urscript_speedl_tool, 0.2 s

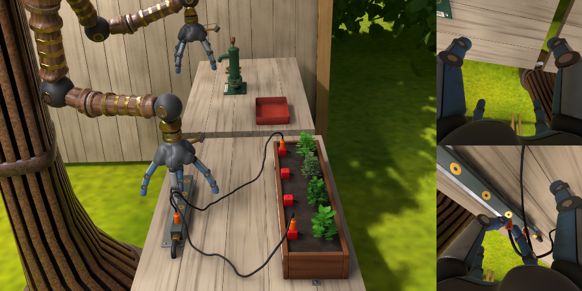R -173 826 1314, 2 100 -3, -7 -3 -100, 12, tips 0 -16 179, 115 0 177, 1 16 180, -115 0 177. L -145 666 2119, 0 100 0, 78 0 -63, 195, tips 0 110 179, 110 0 179, 0 -110 179, -110 0 179. Base. Camera 1731, -3 46 89, 100 6 0

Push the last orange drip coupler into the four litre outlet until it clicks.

speedl(in_tool([0.000, 0.000, 0.000, 0.00, 0.00, 0.00]), a=5) # right
rq_move(255) # right
set_thumb([0.000, 0.000, 0.000]) # right
set_index([0.000, 0.000, 0.000]) # right
set_middle([0.000, 0.000, 0.000]) # right
set_ring([0.000, 0.000, 0.000]) # right
speedl(in_tool([0.000, 0.000, 0.000, 0.00, 0.00, 0.00]), a=5) # left
rq_move(0) # left
set_thumb([0.000, 0.000, 0.000]) # left
set_index([0.000, 0.000, 0.000]) # left
set_middle([0.000, 0.000, 0.000]) # left
set_ring([0.000, 0.000, 0.000]) # left
set_base([0.000, 0.000, 0.00])
